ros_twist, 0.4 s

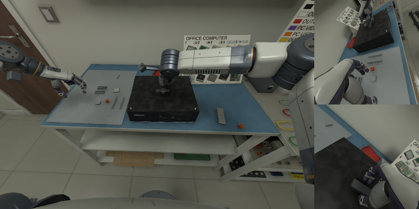R 595 7 119, 0 0 -100, 100 6 0, 37, tips 15 21 124, 24 72 126, 7 73 126, -10 40 66, -21 39 60. L 508 426 141, 0 0 -100, -55 84 0, 66, tips 15 -6 124, 24 -88 126, 7 -88 125, -10 -40 66, -22 -39 59. Base. Head 4 48. Camera 129 6 510, 67 5 -74, 7 -100 0

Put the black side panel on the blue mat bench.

right_twist: {linear: {x: 0.000, y: 0.001, z: -0.022}, angular: {x: 0.00, y: 0.00, z: 0.00}}
right_gripper: {position: 0.037}
right_thumb: {thumb_x: 0.000, thumb_y: 0.000, thumb_z: 0.000}
right_index: {index_x: 0.000, index_y: 0.000, index_z: 0.000}
right_middle: {middle_x: 0.000, middle_y: 0.000, middle_z: 0.000}
right_ring: {ring_x: 0.000, ring_y: 0.000, ring_z: 0.000}
right_little: {little_x: 0.000, little_y: 0.000, little_z: 0.000}
left_twist: {linear: {x: 0.000, y: 0.000, z: 0.000}, angular: {x: 0.00, y: 0.00, z: 0.00}}
left_gripper: {position: 0.067}
left_thumb: {thumb_x: 0.000, thumb_y: 0.000, thumb_z: 0.000}
left_index: {index_x: 0.000, index_y: 0.000, index_z: 0.000}
left_middle: {middle_x: 0.000, middle_y: 0.000, middle_z: 0.000}
left_ring: {ring_x: 0.000, ring_y: 0.000, ring_z: 0.000}
left_little: {little_x: 0.000, little_y: 0.000, little_z: 0.000}
cmd_vel: {linear: {x: 0.000, y: 0.000}, angular: {z: 0.000}}
head: {pan: 0.00, tilt: 0.00}
